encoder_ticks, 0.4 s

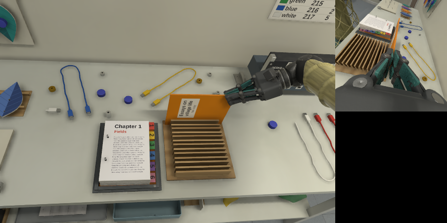R joints 104 12 42 54 4 -87 61, 859 13 970, -55 62 -56, 75 66 0, 4. Torso joints 638. Camera 306 -67 1522, 53 29 -80, 60 -79 11
3228,2185,2525,2664,2098,1054,2744,4,638

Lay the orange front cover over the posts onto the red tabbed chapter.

3240,2187,2525,2668,2101,1049,2751,0,638
